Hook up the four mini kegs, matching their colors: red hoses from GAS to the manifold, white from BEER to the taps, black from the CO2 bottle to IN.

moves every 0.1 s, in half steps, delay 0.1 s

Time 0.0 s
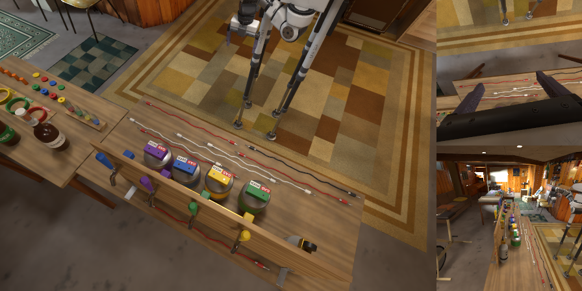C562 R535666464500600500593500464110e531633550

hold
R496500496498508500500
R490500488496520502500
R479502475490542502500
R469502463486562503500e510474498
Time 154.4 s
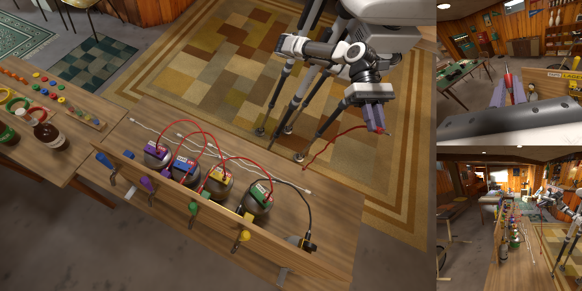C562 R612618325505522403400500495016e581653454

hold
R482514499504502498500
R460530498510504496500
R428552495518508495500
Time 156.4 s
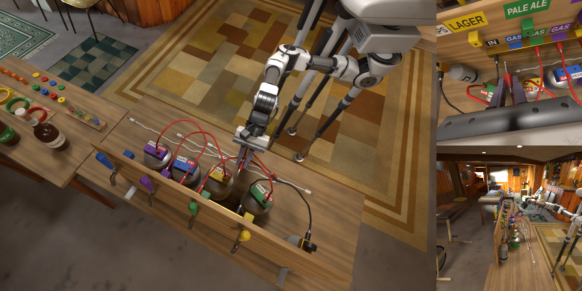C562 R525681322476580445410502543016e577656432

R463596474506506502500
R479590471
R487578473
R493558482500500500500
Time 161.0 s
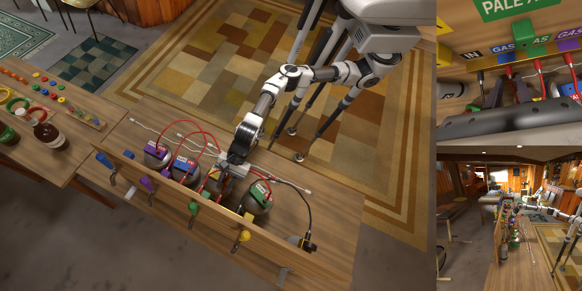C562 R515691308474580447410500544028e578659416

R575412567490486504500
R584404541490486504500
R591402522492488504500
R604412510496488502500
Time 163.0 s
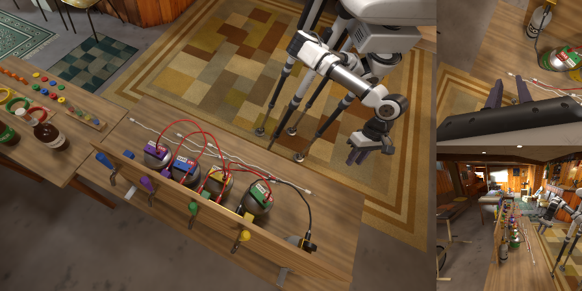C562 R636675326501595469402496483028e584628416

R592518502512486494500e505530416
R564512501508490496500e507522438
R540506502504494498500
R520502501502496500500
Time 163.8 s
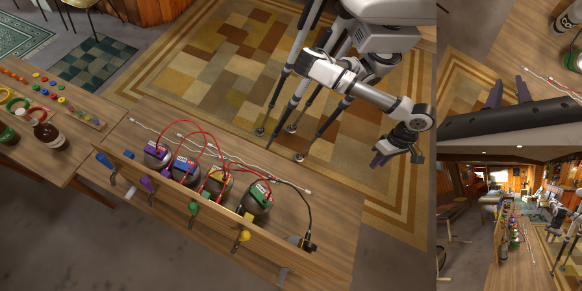C562 R655678326506597477404500473028e586631402

B499499497
B497494487
B492487473
B488479457
R496500502500500498500 B483472445
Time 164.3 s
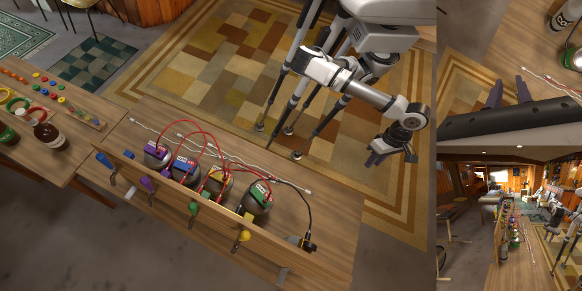C562 R644678328505597477402499478028e576631410

B481467434
B478464428
R498498502 B477463423
B476463423
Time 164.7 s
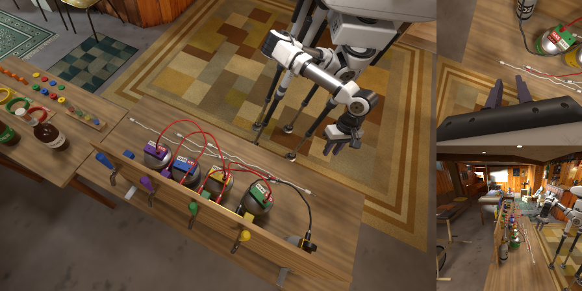C562 R602678342501597476400500496028e549631436

B477464425
B479467432
B483471440
B486477452
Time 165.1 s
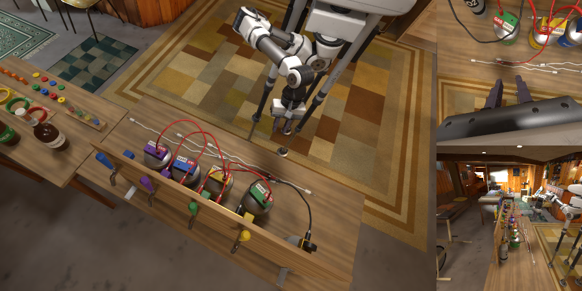C562 R560678367497597476401501517028e528631468

B490484466
B495491481
hold
hold
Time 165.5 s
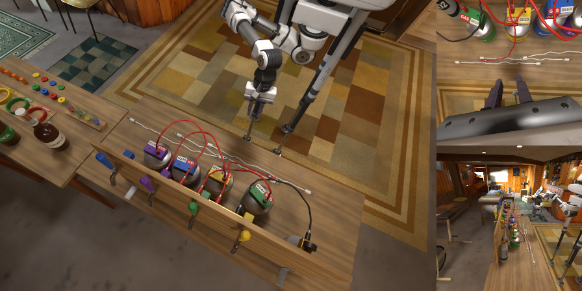C562 R544678380495597476403501525028e522631480

hold
hold
hold
hold
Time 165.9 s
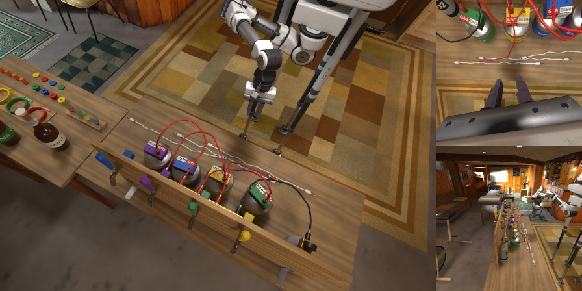C562 R544678379494597477403500525028e522631479

hold
hold
R510520490502486500500
R521544481502470498500
R538578463504448498500
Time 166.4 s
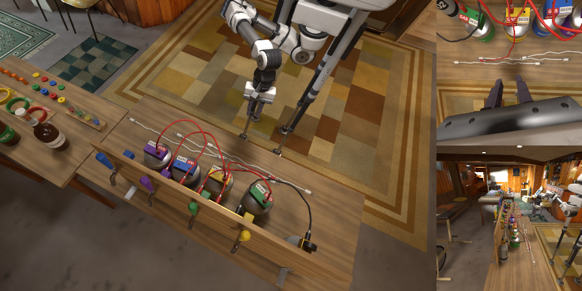C562 R545680378496597477402500519028e521634477

R548600454504434496500
R556616446502422496500
R556618446498420496500
R556618446494420496500
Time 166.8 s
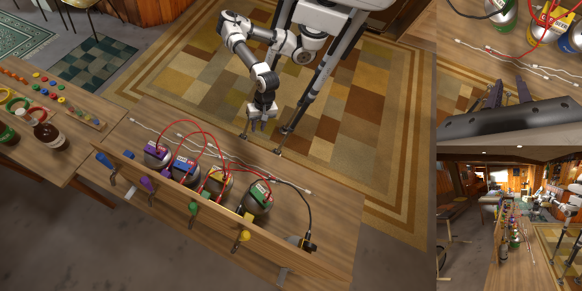C562 R553697370507598480402502480028e517644467

R556616446492422494500
R558616446490424494500
R558616448488426494500
R558616452488438494500
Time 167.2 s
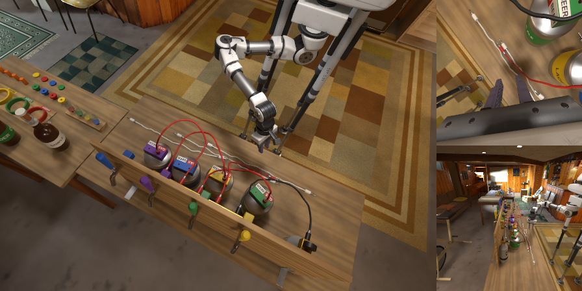C562 R564721360521596483427504432028e515662452

R558612456488452496500e518582445
R553598464492472498500
R545580474
R531554483
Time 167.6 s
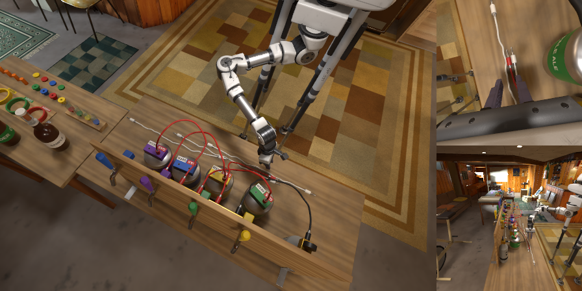C562 R577745350530594485455500411028e519680438

R520534491500500500500
R508516494
hold
hold
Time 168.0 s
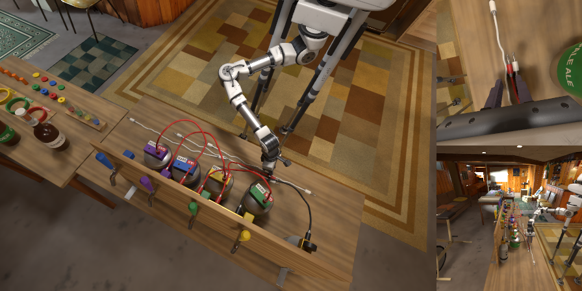C562 R580751348530594485455500411028e521682436

hold
hold
R500514500494500490496
R498532502489502480487
R496550504485502471500
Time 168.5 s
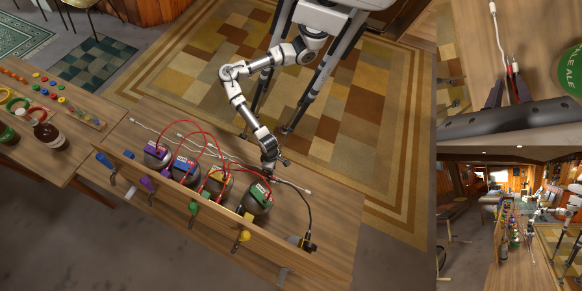C562 R580753348534592483455500411028e521683437

R496554502483502469485
R498552502487502475500
R498544500493502486500
R500538500
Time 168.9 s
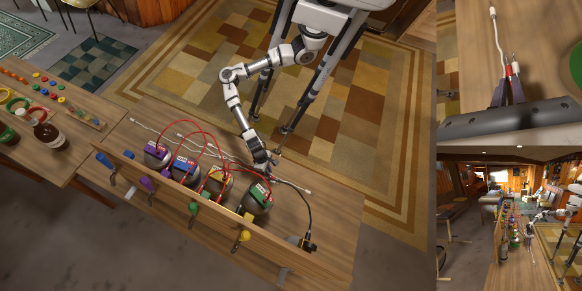C562 R580763348550583474454500411013e523697448

R500534500
R500526502
R500518500500500500514
R500514502
